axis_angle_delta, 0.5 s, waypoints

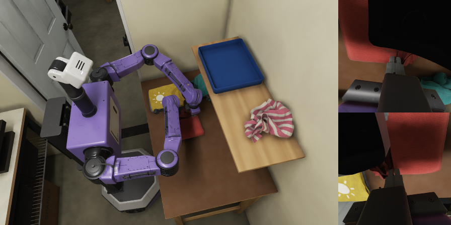R 416 92 58, 2 9 -100, 12 -99 -8, 4. L 538 112 56, 3 8 -100, -12 99 7, 3. Base. Camera 404 -574 1223, -1 53 -85, 99 -12 -8

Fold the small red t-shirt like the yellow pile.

right position: 0.1 -1.0 -2.5; rotation: 0.89 0.18 0.42 0.6; gripper: 0.0
left position: 0.0 -0.9 -2.5; rotation: 0.94 0.13 0.32 0.9; gripper: 0.0
base: 0.0 0.0 0.0
